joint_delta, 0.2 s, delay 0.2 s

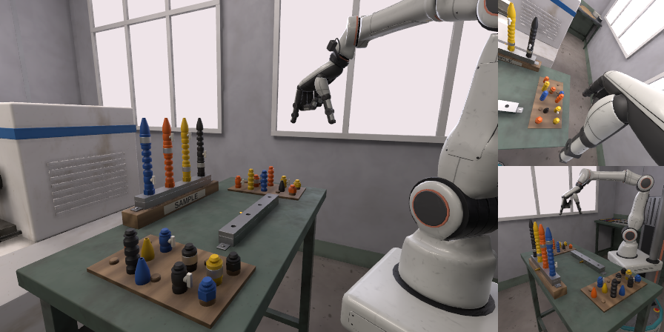R joints 28 -15 101 -2 73 -52, 504 -143 1102, 0 0 -100, 100 0 0, 97, tips 21 -16 175, 22 143 178, 9 62 105, -14 57 93, -30 56 85. Torso joints 352. Base. Camera -11 609 1108, 73 -65 -20, -66 -75 1

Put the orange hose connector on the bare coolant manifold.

R499516532573503348483t500515501i500489500m500500500r500500500l500500500
